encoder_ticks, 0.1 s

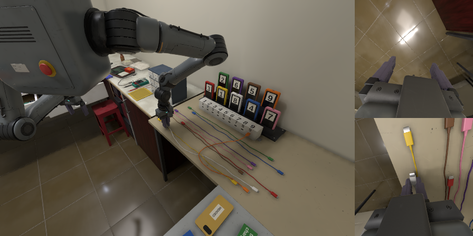R joints 65 55 -117 118 -50 -33 96, 265 -262 32, 0 1 -100, 73 -68 0, 15. L joints -31 -2 8 129 14 -98 -22, 247 305 85, 0 0 -100, 0 -100 0, 94. Torso joints 487. Base. Camera -455 -502 672, 76 18 -62, 19 -98 -5
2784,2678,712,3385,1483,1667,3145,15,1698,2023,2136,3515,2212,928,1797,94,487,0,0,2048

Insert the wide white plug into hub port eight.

2792,2756,725,3402,1483,1689,3175,0,1697,2023,2135,3516,2212,928,1798,94,487,0,0,2048
